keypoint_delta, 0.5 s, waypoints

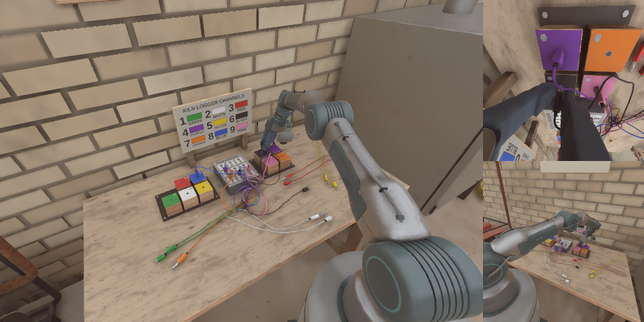R 95 664 894, -38 91 -12, 22 -4 -98, 17. Base. Camera 760, -2 64 77, 100 3 0

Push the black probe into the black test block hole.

R475486495542513504540513513
